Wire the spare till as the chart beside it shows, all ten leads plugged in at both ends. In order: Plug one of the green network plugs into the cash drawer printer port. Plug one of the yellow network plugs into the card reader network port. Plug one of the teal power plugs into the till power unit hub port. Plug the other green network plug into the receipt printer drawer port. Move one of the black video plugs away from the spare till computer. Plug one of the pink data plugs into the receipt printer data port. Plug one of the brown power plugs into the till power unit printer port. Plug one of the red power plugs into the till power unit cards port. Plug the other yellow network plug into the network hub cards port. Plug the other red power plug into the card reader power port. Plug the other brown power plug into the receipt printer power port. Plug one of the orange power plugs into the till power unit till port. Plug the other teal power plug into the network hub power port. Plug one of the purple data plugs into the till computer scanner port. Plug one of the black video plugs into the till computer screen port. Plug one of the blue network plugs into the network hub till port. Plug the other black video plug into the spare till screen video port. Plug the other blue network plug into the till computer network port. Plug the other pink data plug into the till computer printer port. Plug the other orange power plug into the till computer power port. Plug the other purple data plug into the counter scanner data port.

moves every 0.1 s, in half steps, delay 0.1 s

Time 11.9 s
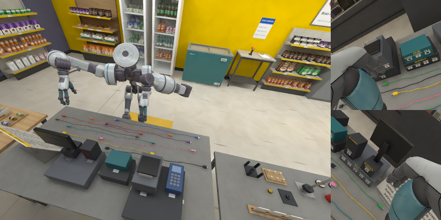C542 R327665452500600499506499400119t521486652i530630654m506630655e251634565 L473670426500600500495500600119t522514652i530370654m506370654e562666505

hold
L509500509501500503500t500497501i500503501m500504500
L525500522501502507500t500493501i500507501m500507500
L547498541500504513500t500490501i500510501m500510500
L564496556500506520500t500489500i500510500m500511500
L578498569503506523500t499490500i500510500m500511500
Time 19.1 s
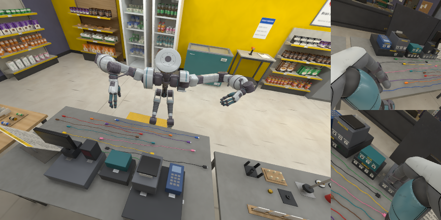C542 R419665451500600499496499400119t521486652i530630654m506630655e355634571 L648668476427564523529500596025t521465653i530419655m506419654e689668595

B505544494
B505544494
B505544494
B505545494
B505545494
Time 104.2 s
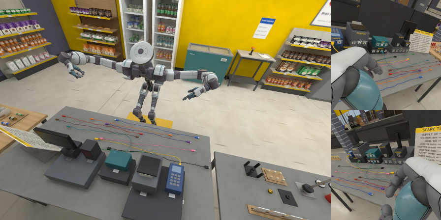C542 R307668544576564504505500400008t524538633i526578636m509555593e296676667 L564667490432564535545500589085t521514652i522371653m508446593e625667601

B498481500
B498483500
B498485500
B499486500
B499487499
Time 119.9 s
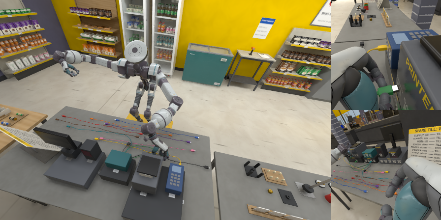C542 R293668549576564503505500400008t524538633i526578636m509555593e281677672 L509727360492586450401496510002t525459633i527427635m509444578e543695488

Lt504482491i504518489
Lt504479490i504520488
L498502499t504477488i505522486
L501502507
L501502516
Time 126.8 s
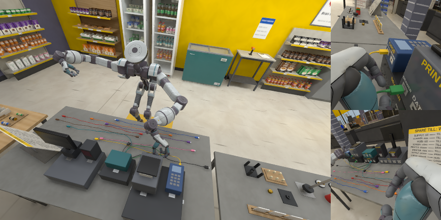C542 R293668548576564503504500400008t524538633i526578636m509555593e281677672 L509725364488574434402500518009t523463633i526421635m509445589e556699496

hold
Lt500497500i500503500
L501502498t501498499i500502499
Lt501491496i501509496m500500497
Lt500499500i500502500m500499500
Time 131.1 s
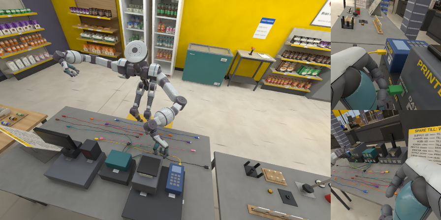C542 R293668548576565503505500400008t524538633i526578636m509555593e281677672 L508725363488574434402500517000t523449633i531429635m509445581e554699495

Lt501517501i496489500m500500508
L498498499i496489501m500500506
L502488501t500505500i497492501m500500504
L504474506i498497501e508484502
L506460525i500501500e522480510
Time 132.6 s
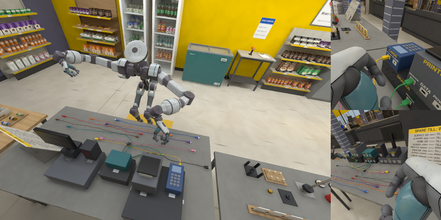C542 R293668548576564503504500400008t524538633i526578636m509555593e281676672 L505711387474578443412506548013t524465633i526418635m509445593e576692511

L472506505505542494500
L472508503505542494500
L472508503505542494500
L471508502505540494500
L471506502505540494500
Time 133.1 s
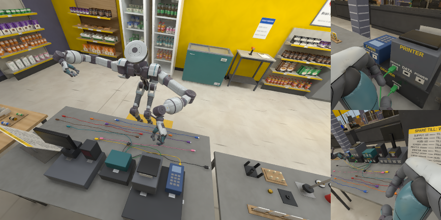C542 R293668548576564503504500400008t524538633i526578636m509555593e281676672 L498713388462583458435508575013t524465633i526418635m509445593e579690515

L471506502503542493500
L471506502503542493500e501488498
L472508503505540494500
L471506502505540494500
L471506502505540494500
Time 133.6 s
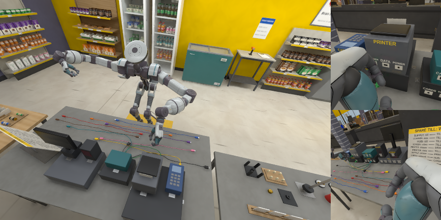C542 R293668548576564503504500400008t524538633i526578636m509555593e281677672 L490715390457587476465509593013t524465633i526418635m509445593e580688515

L469508501506542492500
L468508503506542492500
L468508503503540493500
L468506503503540495500
L468506503503540495500
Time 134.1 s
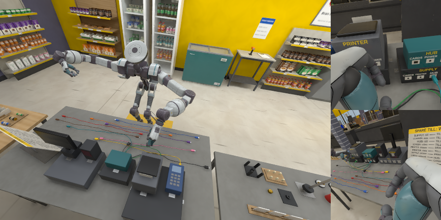C542 R293668548576565503505500400008t524538633i526578636m509555593e281677672 L482717391458591495500506600013t524465633i526418635m509445593e576688511

L469506501501540494500e474498475
L468508503499540493500
L468506503499540493500
L467508505499540493500
L465506504498540495500
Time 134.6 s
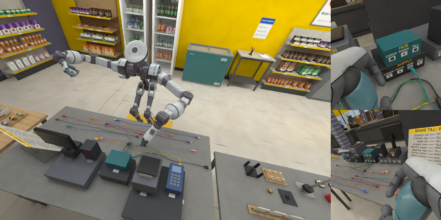C542 R293668548576565504505500400008t524538633i526578636m509555593e281676672 L474718393465593508535505593013t524465633i526418635m509445593e569689505

L465508504496540494500
L467508505495540496500
L467506505495540496500
L467506505493540497500
L469508505493540497500e463506476
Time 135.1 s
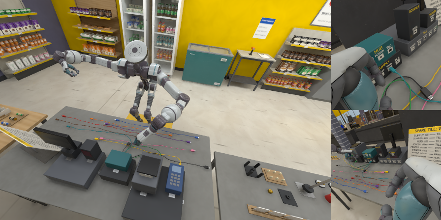C542 R293668548576565504505500400008t524538633i526578636m509555593e281676672 L466720394474595516566506575013t524465633i526418635m509445593e559692497

L469508505493540497500e461502475
L467506505493540497500e458502476
L466506506490540498500e458506476
L466506506490540498500e456504475
L468506507493538497500
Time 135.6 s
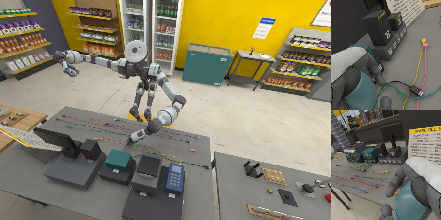C542 R293668548576565504505500400008t524538633i526578636m509555593e281677672 L458722396483597515589509544013t524465633i526418635m509445593e547694490

L469506505493538497500
L468508507493540497500
L468508507493540497500
L466508506493540497500
L466506506491540496500
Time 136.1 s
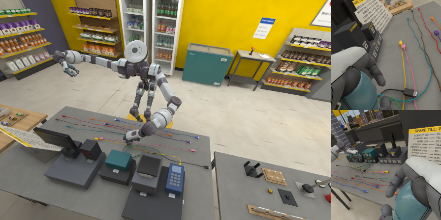C542 R293668548576565504505500400008t524538633i526578636m509555593e281677672 L451724397489599513599509513013t524465633i526418635m509445593e537694485

L466506506491540496500
L468506507491538496500e449486481
L468508507493538497500e447484482
L468510507491540496500
L468516507491540496500
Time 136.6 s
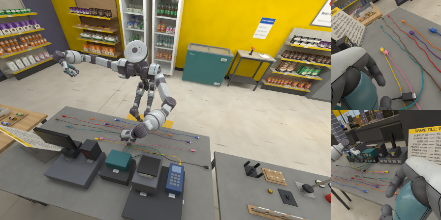C542 R293668548576565504505500400008t524538633i526578636m509555593e281676672 L443726399495600507598506479013t524465633i526418635m509445593e524692480

L471520506493538497500
L480514504495524496500
hold
hold
hold
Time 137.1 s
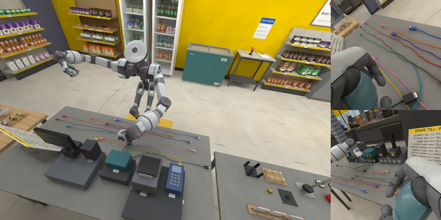C542 R293668548576564504505500400008t524538633i526578636m509555593e281676672 L437729400499600502589502455013t524465633i526418635m509445593e513691478

hold
L490526502498512499500
L482548505496522500500
L483560503496518498500
L494546499498508499500
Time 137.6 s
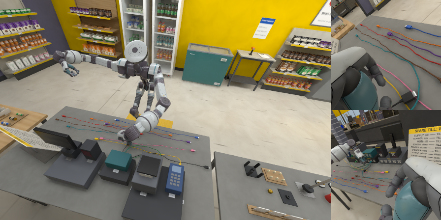C542 R293668549576565503504500400008t524538633i526578636m509555593e281676672 L435734401499600501586501448013t524465633i526418635m509445593e510693477

L499528502
hold
hold
hold
hold
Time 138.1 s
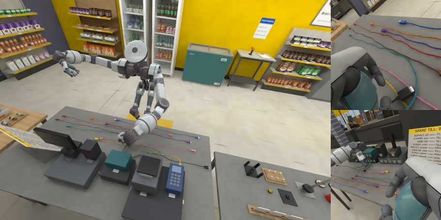C542 R293668548576565503505500400008t524538633i526578636m509555593e281676672 L435740401500600500584500445013t524465633i526418635m509445593e509696478

L507512510500496500500t500501500i500499500e526504505
L511524523500492500500
L518536533500490500500
L516536532500490500500
L512534521500492500500
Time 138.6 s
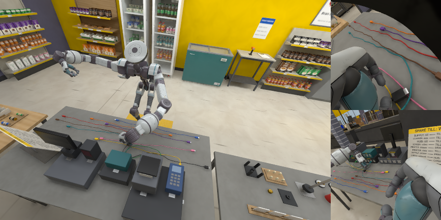C542 R293668548576564503504500400008t524538633i526578636m509555593e281676672 L436744404500600500586499449014t524466633i526418635m509445593e516698480

L504526511
L498520504
L494516504
L494514504
L497514503
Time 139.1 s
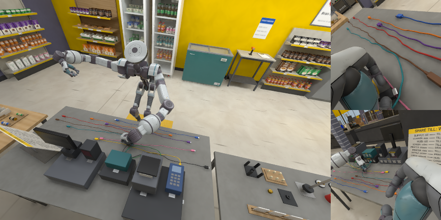C542 R293668548576564503504500400008t524538633i526578636m509555593e281676672 L438750407500600500588499452014t524466633i526418635m509445593e521703482

L497508501
hold
hold
hold
hold
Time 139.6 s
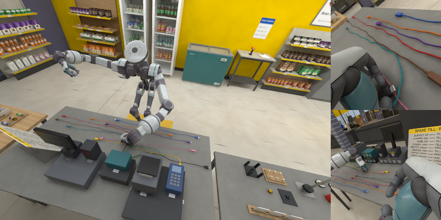C542 R293668548576564503505500400008t524538633i526578636m509555593e281676672 L437752408500600500588499452014t524466633i526418635m509445593e521704482

Lt500498500i500502500
L500502500t500495500i501505500
Li501505500
Li501505500
Lt500501500i500505500
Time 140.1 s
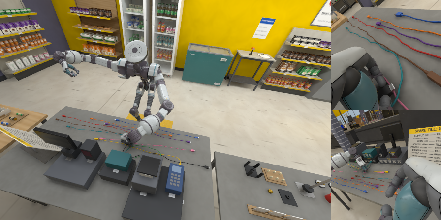C542 R293668548576564503505500400008t524538633i526578636m509555593e281676672 L437752408500600500588499452008t524463633i526422636m509445593e521704482

Lt500498499i500505498m500500499
Lt501487494i502514493m500500496
Lt503477489i505521487
Lt503476488i504522487m500500496
Li505522487m500500496
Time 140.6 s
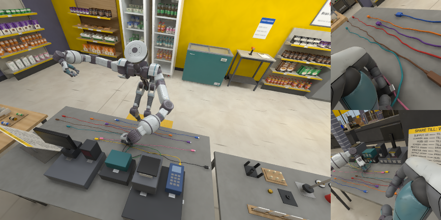C542 R293668548576564503505500400008t524538633i526578636m509555593e281676672 L437752408500600500588499452006t524462633i527426635m509445590e521704482

Lm500500496
Lt504476488i504523486m500500496
L500496500t504475488m500500496
L500482500
L500466500500498500500t504475487i505524485m500500496
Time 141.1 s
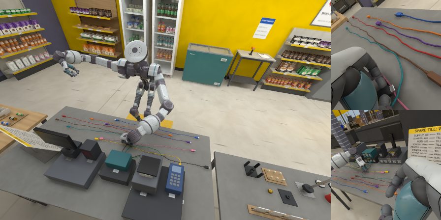C542 R293668548576564503505500400008t524538633i526578636m509555593e281676672 L437752408500600500588499452005t523461633i527426636m509445584e521704482

L496458498500490500500e512480499
L493462497500480500500e519482502
L490474493499470502500m500499498e526492505
L487486494499464502500e528500506
L487494494500460500500
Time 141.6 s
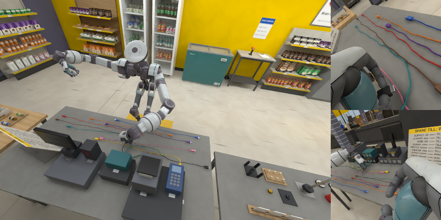C542 R293668548576564503505500400008t524538633i526578636m509555593e281676672 L435744407500600500593499463005t523461633i527426636m509445579e524700482

L485494493499460502500
L485496493499460502500
L485498493499460502500
L485498493499460502500
L485498493499460502500e527492508
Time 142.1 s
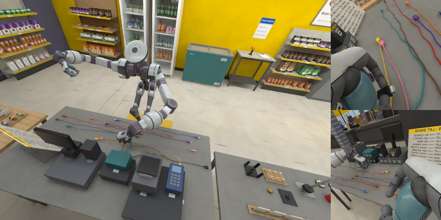C542 R293668548576564503504500400008t524538633i526578636m509555593e281676672 L432742406501600500600499498005t523461633i527426636m509444578e530701484

L485498493497458501500e525490507
L485498493497460501500
L485498493499460502500
L486500491500460500500
L485498493498460499500
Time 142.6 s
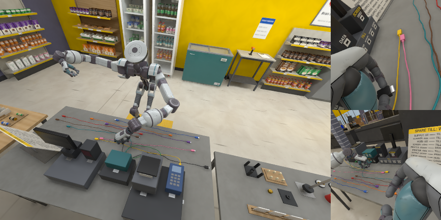C542 R293668548576564503505500400008t524538633i526578636m509555593e281676672 L428742404500600501593500536005t523461633i527426636m509444578e536700486

L485500493497460501500
L485500495497460501500e504490500
L485502493500460500500e499488497
L485500493498460499500
L485502493498460499500
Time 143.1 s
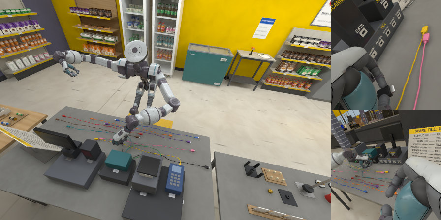C542 R293668548576564503505500400008t524538633i526578636m509555593e281676672 L425742402500600500577500564005t523461633i527426636m509444578e536698486

L484500492498460499500
L485502493500458500500
L485502493498458499500
L484504492498460499500
L478504494498460499500e466498487
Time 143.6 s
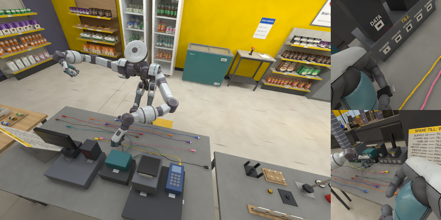C542 R293668548576565504505500400008t524538633i526578636m509555593e281676672 L421743400500600501549500587005t523461633i527426636m509444578e532698484

L473508496498462499500e458498485
L463510499498466499500e450502484
L453516502501474498500e443508485
L447522506501484498500e444510488
L446522508e450510490
